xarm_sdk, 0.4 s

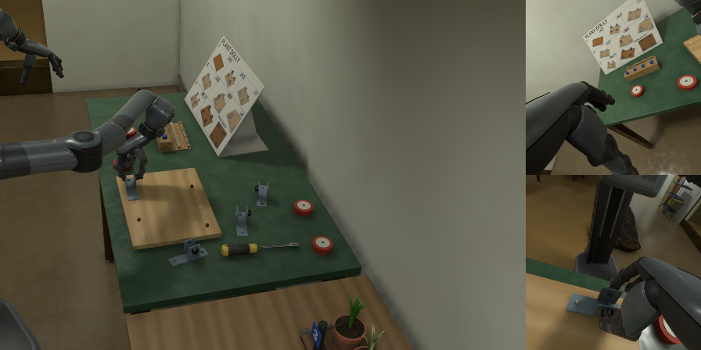R 572 -179 868, -11 -28 -95, -84 55 -6, 21, tips 16 20 123, 26 69 124, 6 45 63, -14 43 56. L 469 187 1071, 0 0 -100, -100 0 0, 96, tips 17 13 122, 29 -106 123, 6 -107 125, -18 -107 121. Base. Camera -202 -1571 2022, 56 59 -58, 76 -64 9
right.set_servo_cartesian([571.6, -178.6, 867.5, -176.3, -17.1, -124.2])
right.set_gripper_position(185)
right.move_thumb(16.4, 19.8, 123.3)
right.move_index(25.5, 68.9, 124.2)
right.move_middle(5.6, 45.3, 63.1)
right.move_ring(-13.5, 42.5, 56.4)
left.set_servo_cartesian([468.9, 187.0, 1070.6, 179.9, 0.0, -90.0])
left.set_gripper_position(850)
left.move_thumb(17.0, 12.7, 121.9)
left.move_index(29.1, -106.0, 123.5)
left.move_middle(5.6, -106.9, 124.6)
left.move_ring(-18.0, -107.0, 121.0)
base.move(0.0, 0.0, 0.0)

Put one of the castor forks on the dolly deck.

right.set_servo_cartesian([571.7, -178.6, 866.6, -176.2, -17.1, -124.3])
right.set_gripper_position(67)
right.move_thumb(16.3, 20.8, 123.3)
right.move_index(25.5, 68.0, 124.2)
right.move_middle(5.6, 45.0, 63.7)
right.move_ring(-13.4, 42.1, 56.8)
left.set_servo_cartesian([468.9, 186.7, 1070.7, 180.0, 0.0, -90.0])
